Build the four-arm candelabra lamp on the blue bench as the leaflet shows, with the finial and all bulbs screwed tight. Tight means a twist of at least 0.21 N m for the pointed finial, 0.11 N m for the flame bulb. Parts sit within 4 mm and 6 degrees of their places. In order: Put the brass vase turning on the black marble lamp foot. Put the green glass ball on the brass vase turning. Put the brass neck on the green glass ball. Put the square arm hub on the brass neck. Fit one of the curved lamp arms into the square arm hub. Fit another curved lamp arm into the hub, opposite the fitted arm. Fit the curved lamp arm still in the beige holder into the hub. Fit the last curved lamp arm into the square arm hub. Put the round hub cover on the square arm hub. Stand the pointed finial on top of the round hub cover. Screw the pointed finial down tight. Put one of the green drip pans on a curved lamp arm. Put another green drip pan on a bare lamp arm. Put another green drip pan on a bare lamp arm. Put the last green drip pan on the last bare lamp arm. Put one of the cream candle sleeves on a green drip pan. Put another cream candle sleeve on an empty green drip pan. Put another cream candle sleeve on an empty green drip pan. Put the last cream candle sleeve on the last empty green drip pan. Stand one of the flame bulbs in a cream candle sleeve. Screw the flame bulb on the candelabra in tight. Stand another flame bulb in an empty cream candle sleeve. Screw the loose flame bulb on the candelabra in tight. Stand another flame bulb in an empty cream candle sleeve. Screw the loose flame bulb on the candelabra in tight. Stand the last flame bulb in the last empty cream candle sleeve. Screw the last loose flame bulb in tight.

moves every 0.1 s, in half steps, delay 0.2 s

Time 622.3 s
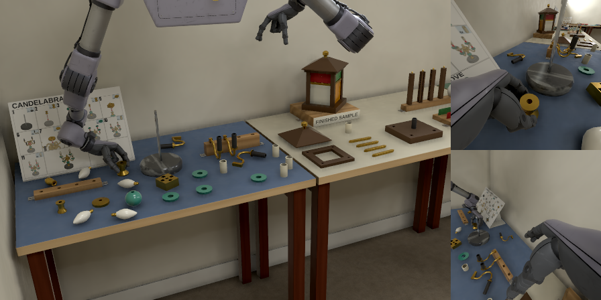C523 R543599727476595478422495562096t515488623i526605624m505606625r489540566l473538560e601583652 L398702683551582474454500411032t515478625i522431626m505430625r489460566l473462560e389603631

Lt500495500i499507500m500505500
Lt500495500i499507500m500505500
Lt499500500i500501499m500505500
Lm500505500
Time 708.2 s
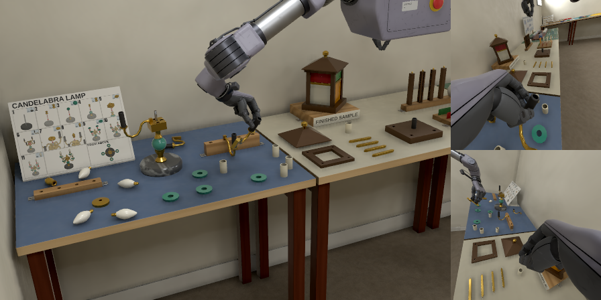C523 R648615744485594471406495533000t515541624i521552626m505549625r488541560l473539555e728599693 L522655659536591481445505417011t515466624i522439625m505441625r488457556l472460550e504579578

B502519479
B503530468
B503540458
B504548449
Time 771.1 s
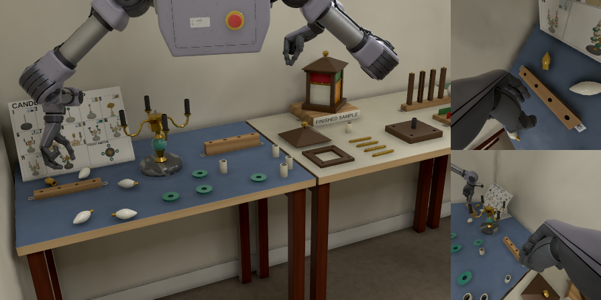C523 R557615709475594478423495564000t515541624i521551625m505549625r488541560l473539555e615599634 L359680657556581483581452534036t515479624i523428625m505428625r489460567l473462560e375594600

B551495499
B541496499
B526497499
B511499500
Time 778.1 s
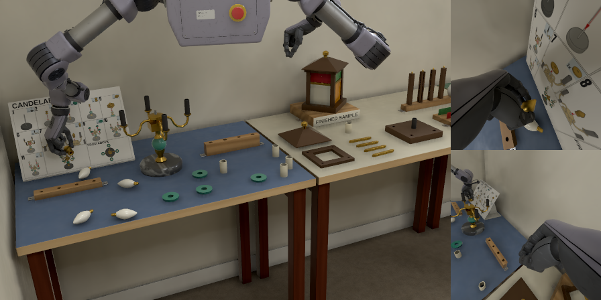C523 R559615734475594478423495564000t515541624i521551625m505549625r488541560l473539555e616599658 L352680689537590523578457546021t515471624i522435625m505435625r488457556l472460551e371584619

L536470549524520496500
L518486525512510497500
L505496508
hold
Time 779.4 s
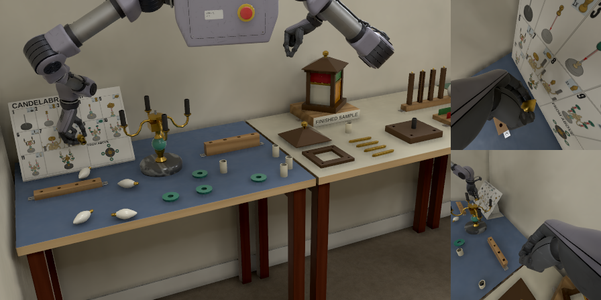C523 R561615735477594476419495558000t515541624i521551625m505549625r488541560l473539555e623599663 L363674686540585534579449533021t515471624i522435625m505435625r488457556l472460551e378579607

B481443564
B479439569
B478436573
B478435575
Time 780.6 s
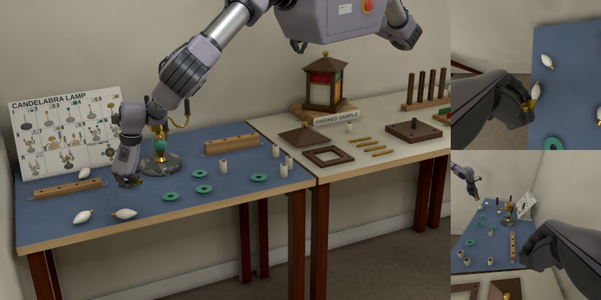C523 R571615746494594468400495505000t515541624i521551625m505549625r488541560l473539555e662599720 L431674599515585551548449571021t515471624i522435625m505435625r488457556l472460551e486579540

B495489513
hold
hold
hold
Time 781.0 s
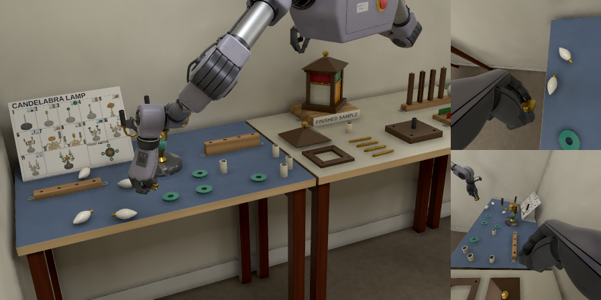C523 R571615748495594467400495500000t515541624i521551625m505549625r488541560l473539555e663599726 L439674593513585551545449573021t515471624i522435625m505435625r488457556l472460551e497579537

hold
hold
L498488530511510507500
L497476562521522512500
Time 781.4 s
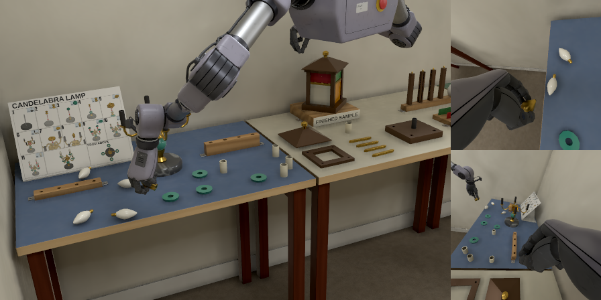C523 R571615748495594467400495500000t515541624i521551625m505549625r488541560l473539555e663599726 L439674593513585551545449573021t515471624i522435625m505435625r488457556l472460551e496579537

L496470577523526516500
Rt501504499 L496468577525526516500
L496468577525526516500
L494468577525526516500
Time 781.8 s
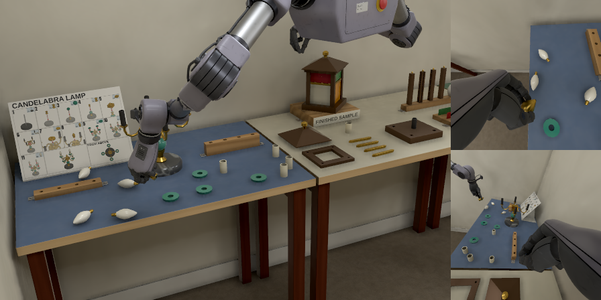C523 R571615748495594467400495500000t515541624i521551625m505549625r488541560l473539555e663599726 L438668608514577562561444556021t515471624i522435625m505435625r488457556l472460551e497580537

Rt500503499 L494470579527526516500
L496470577527526516500t504476491m500514494
L496468575525526516500
L494468575525526516500
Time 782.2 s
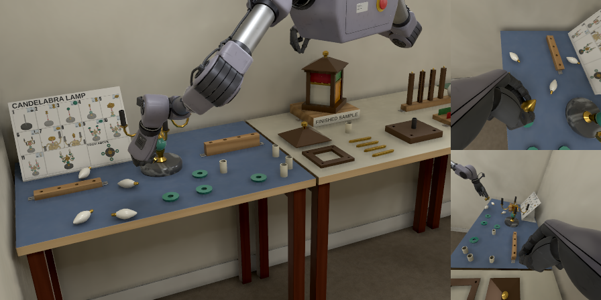C523 R571615748495594467400495500000t515541624i521552625m505549625r488541560l473539555e663599726 L437661625518567572577444532021t515471624i522435625m505435625r488457556l472460551e499586540

L494468575525526516500
L496470575525524516500
L494470575525524516500
L494470577525526516500
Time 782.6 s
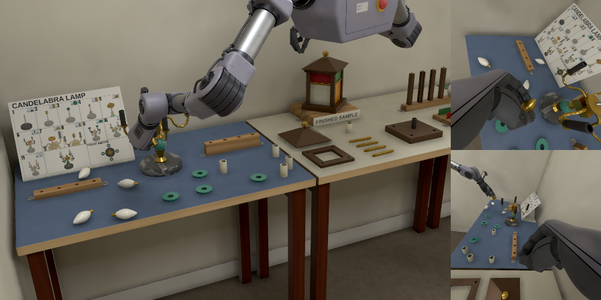C523 R571615748495594467400495500000t515541624i521551625m505549625r488541560l473539555e663599726 L436654641526556579587451507021t516471624i522435625m505435625r488457556l472460551e500594546

L492468579525526516500
L494470579525526516500t502477492
L494470579523526516500
L494470577523526516500
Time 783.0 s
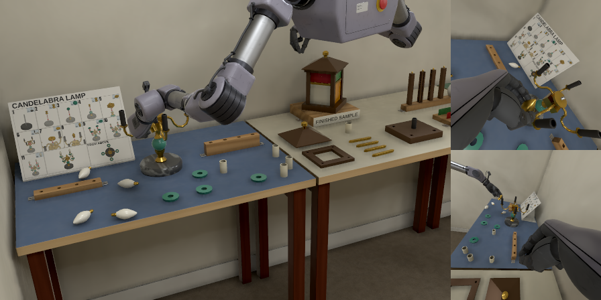C523 R571615748495594467400495500000t515541624i521551625m505549625r488541560l473539555e663599726 L435648657535544583591462482021t516471624i522435625m505435625r488457556l472460551e499602556

L492470579525526516500
L492472577525526516500
L492474579523526518500
L494478577523526518500
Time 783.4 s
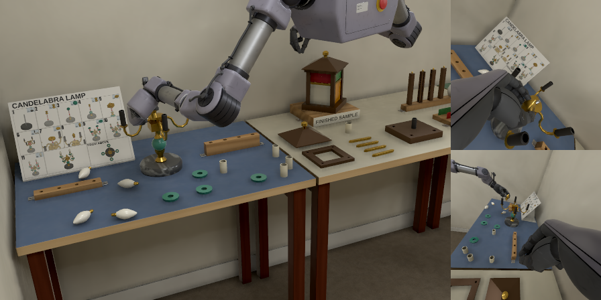C523 R571615748495594467400495500000t515541624i521551625m505549625r488541560l473539555e663599726 L434641674546534582589478459021t515471624i522435625m505435625r488457556l472460551e495608570

L494488577523526516500
L493496567521524514500
L497498540515514509500
L499500514
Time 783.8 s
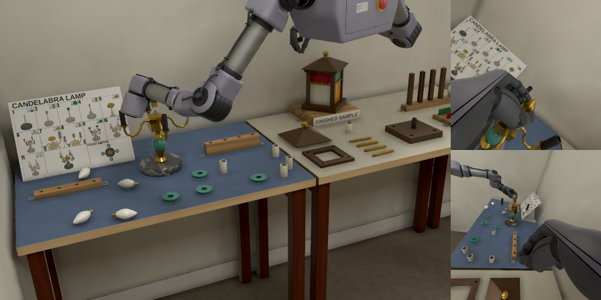C523 R571615748495594467400495500000t515541624i521551625m505549625r488541560l473539555e663599726 L433638691558525577580498440021t515471624i522435625m505435625r488457556l472460551e490610589

hold
hold
hold
hold
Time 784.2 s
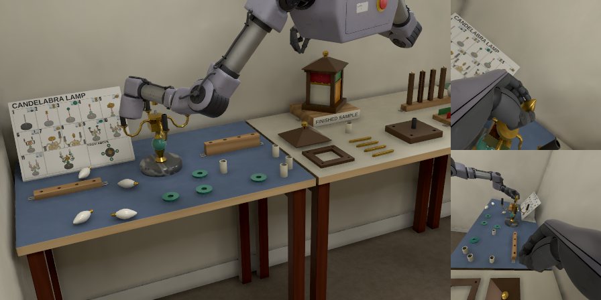C523 R571615748495594467400495500000t515541624i521551625m505549625r488541560l473539555e663599726 L433638691558525577580499440021t515471624i522435625m505435625r488457556l472460551e489610592

hold
L498500500
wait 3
L502516500504500506500
L502532500509500509500t501477492
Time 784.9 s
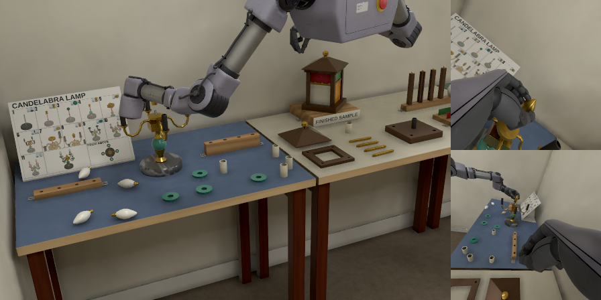C523 R571615748495594467400495500000t515541624i521551625m505549625r488541560l473539555e663599726 L433638691558525577580499440021t515471624i522435625m505435625r488457556l472460551e489610592

L502528500
L500514500
L498506500
L500506500
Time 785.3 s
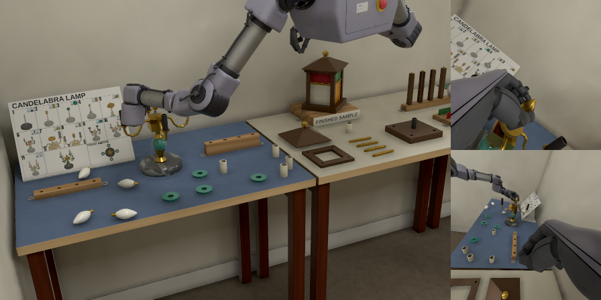C523 R571615748495594467400495500000t515541624i521551625m505549625r488541560l473539555e663599726 L433643691557524578580505440021t515471624i522435625m505435625r488457556l472460551e489611594

L500506500
L500508500
L500510500
L500512500
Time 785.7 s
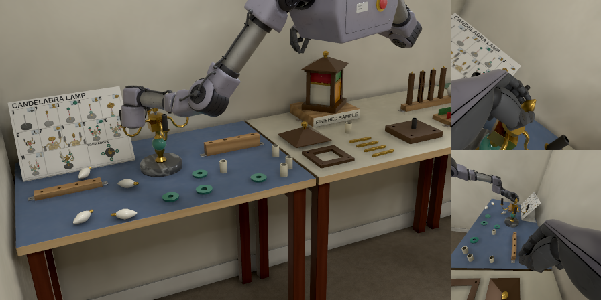C523 R571615748495594467400495500000t515541624i521551625m505549625r488541560l473539555e663599726 L433644691557525578580505440021t514471624i522435625m505435625r488457556l472460551e489611595

hold
hold
hold
L500502502498500500500t501488497i500506498m500507497
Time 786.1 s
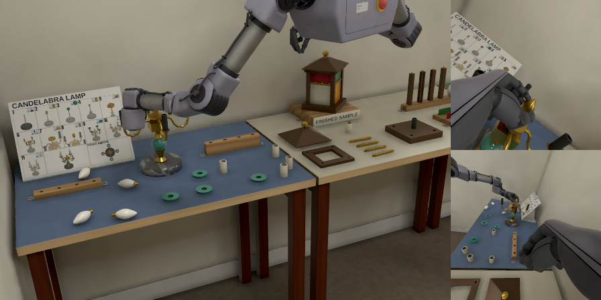C523 R571615748495594467400495500000t515541624i521551625m505549625r488541560l473539555e663599726 L433646691557524578580505440021t515471624i522435625m505435625r488457556l472460551e489611596

L502502502496500502500t500501500i500501500m500501500
L502500502486496503500i500499500m500499500
L504500502478490506500
L506498502473486510500t499500500i500499500m500499500
L506494502473486516500i500499500m500499500
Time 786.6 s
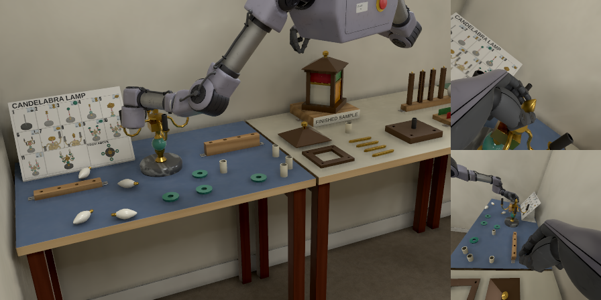C523 R571615748495594467400495500000t515541624i521551625m505549625r488541560l473539555e663599726 L433646691556531577581502441025t515474624i522434625m505434626r488457556l472460551e491612594

L504492502473486518500t500504500i500496500m500495500
L504492504475486516500i500496500
L504492504473486516500
L504494504471484516500i500499500m500499500r500502505l500501504
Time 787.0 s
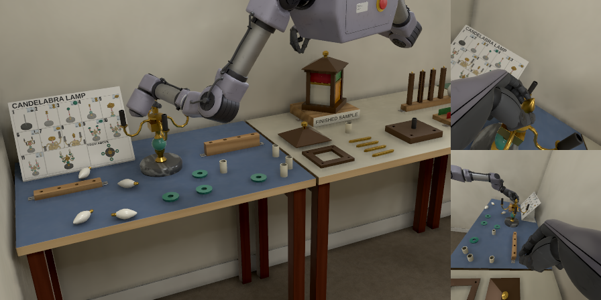C523 R571615748495594467400495500000t515541624i521551625m505549625r488541560l473539555e663599726 L433646691544551574586500449030t515475624i522431625m505431626r488457556l472460551e498616592

L504494504471484514500r500503506
L504494506471484514500r500502508l500501504
L502494506469484514500r500501506l500501504
L503496508467482513500l500501504
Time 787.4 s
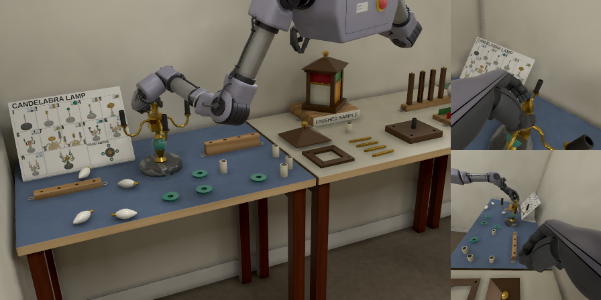C523 R571615748495594467400495500000t515541624i521551625m505549625r488541560l473539555e663599726 L434645691530569566591500459034t515477624i523429625m505429626r489460561l472461554e506620598

L502496506467482511500r500500502l500501504
L504496506467482511500
L505496508467484511500
L503498508467484509500
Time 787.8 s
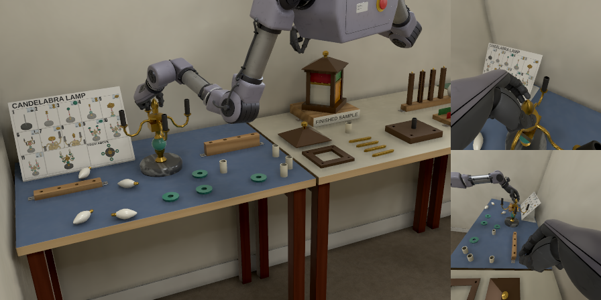C523 R571615748495594467400495500000t515541624i521551625m505549625r488541560l473539555e663599726 L434645692515585551596500471034t515477624i523429625m505429626r489460566l473462559e513623611

L503498508464484507500
L503498508464482507500
L503500508464482505500
Rt501504499 L503500508464482505500
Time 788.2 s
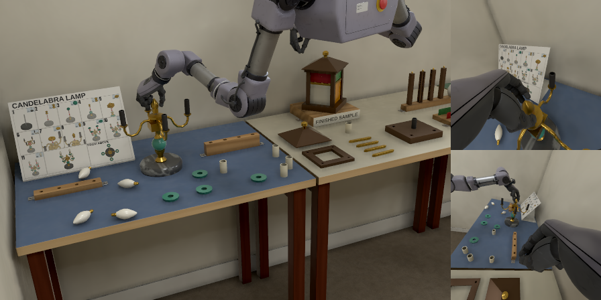C523 R571615748495594467400495500000t515541624i521551625m505549625r488541560l473539555e663599726 L434645692505595530599500483034t515477624i523429625m505429626r489460566l473462559e517621625

L501500508464484503500
Rt500503499 L501500508466480503500
L500500506480458500500
L500500502492432499500
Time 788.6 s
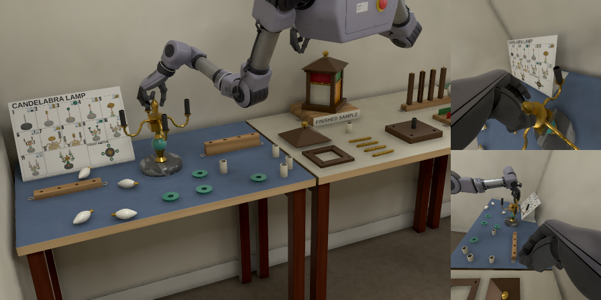C523 R571615748495594467400495500000t515541624i521552625m505549625r488541560l473539555e663599726 L434645693500600506600500496034t515477624i523429625m505429626r489460566l473462559e518616638

L500500500498418500500
L500498500500418500500
L500500500500418500500
L498500500500424500500
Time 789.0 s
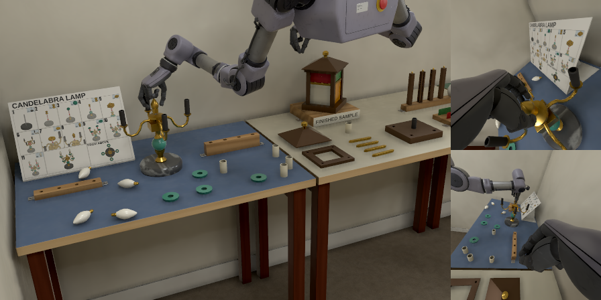C523 R571615748495594467400495500000t515541624i521551625m505549625r488541560l473539555e663599726 L434645693499600500590500543034t515477624i523429625m505429626r489460566l473462559e514609649

L498498500498450500500
hold
Rt501504499 L502502498500496498500
hold
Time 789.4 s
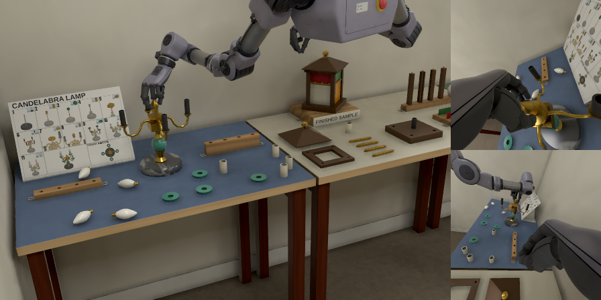C523 R571615748495594467400495500000t515541624i521551625m505549625r488541560l473539555e663599726 L434644693499600500563501577034t515477624i523429625m505429626r489460566l473462559e508601655

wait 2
Rt500503498
L498500500t500497500i500503500m500504500
Rt500503499 L498500500500502500500t500496500i500505500m500506500
L498500500t500496500
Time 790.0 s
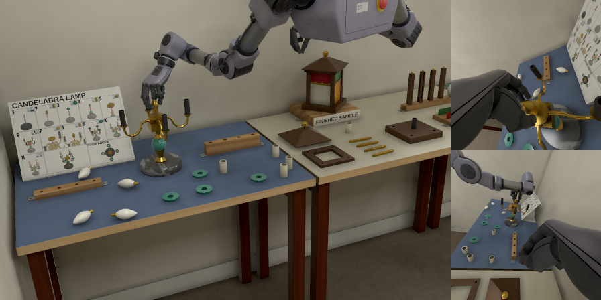C523 R571615748495594467400495500000t515541624i521551625m505549625r488541560l473539555e663599726 L434645693500600500563500578034t515477624i523429625m505429626r489460566l473462559e508601655

L498500500500502500500t500496500i500505500m500505500
L500500500500502500500t500497500i500504500
L500500500500504500500t500501500i500501500m500501499
L500500500500510500500t501494498i500503499m500504498r500500499l500500499
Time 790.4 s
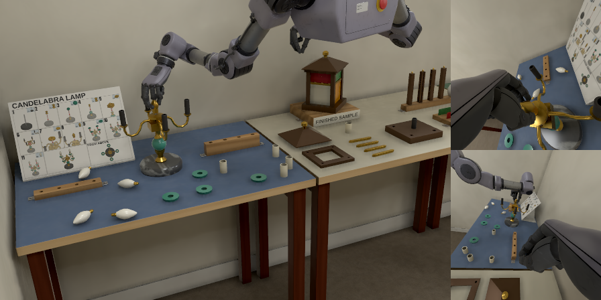C523 R571615748495594467400495500000t515541624i521551625m505549625r488541560l473539555e663599726 L433645693500600500564500577024t515473624i522435625m505435626r489460566l473462559e508601655

L500500500500520500500t501486496i500506498m500507497r500500497l500500497
L502500500500542500500t501482495i499508498m500509497
L500500500500574500500i499508498r500500497
L500500500500598500500t501486496i499507498m500508497r500500497l500500498
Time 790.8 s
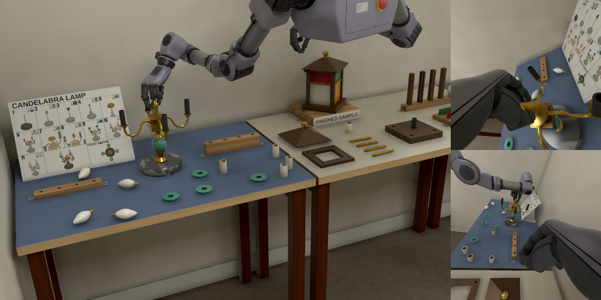C523 R571615748495594467400495500000t515541624i521551625m505549625r488541560l473539555e663599726 L433645693500600500572500569021t516472624i522436625m505436625r489460564l473462557e511605652

L500500500500608500500t501484496i499508498m500509497l500500498
L500500500500606502500t501483495r500500497l500500498
L502500500502608502500r500499497l500499498
L500500498502606500500l500499498
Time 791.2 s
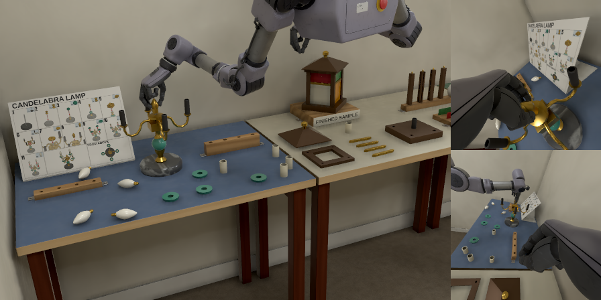C523 R571615748495594467400495500000t515541624i521551625m505549625r488541560l473539555e663599726 L434645693500600499600500507021t516472624i522436625m505436625r489460561l473462555e518615640

L500500498500606500500
Rt501504499 L500500498500606500500r500499498l500499498
L500500498500604498500
L498500498500608498500
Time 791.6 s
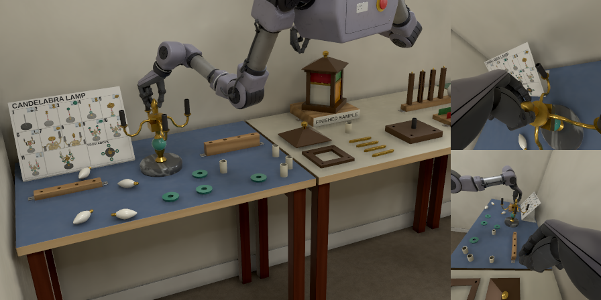C523 R571615748495594467400495500000t515541624i521551625m505549625r488541560l473539555e663599726 L434645693499600499577500436020t516472624i522436625m505436625r488459558l473461553e511619626

Rt500503499 L498500498500608498500
L498500498500608498500t500483495r500499499l500499499
L498500498500606496500
L498500498500608496500
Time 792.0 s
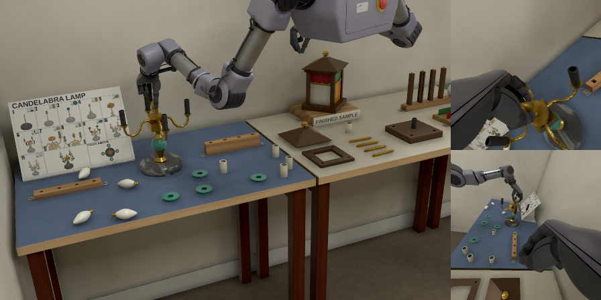C523 R571615748495594467400495500000t515541624i521551625m505549625r488541560l473539555e663599726 L434645692498600499501499400020t516472624i522436625m505437625r488458556l472460551e495613621

L496500498500608496500
L498500500500596498500
L498500500500580498500
L498500500498570498500
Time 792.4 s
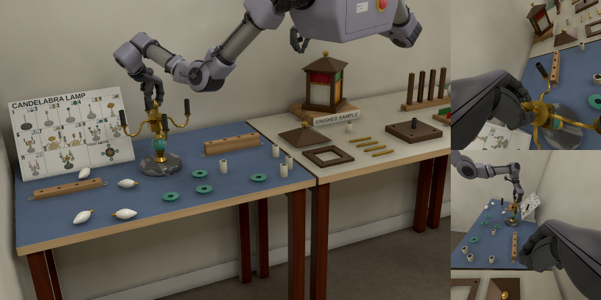C523 R571615748495594467400495500000t515541624i521551625m505549625r488541560l473539555e663599726 L434645692499600500438499422020t516471624i522436625m505437625r488457555l472459551e482598634

L498498500498558498500
L500498500498534500500
L500498500498512500500t498484495i499509497
hold
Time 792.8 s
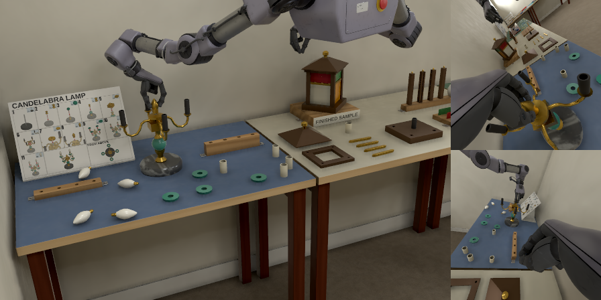C523 R571615748495594467400495500000t515541624i521551625m505549625r488541560l473539555e663599726 L434645692500600501409500458020t516471624i522435626m505436625r488457555l472459551e477582646

hold
hold
L500498502500498500500t499489497i500506498m500506498
L500498502500496500500t500498500i500501500m500502500
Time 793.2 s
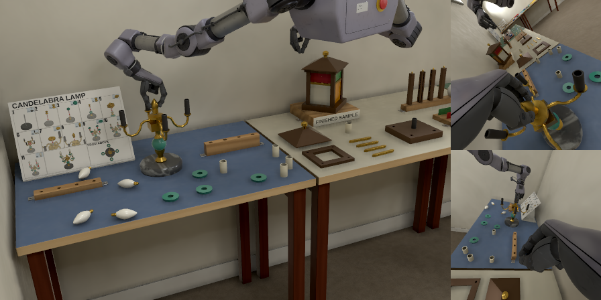C523 R571615748495594467400495500000t515541624i521551625m505549625r488541560l473539555e663599726 L434645692500600500408500460020t515471624i522436625m505436625r488457555l472459551e477581647

L500500502500492500500t500501500i500499500m500499500
L500500502498484500500
L500500502498460500500i500499500m500499500
L500500500500436500500t500500499i500499500m500499500
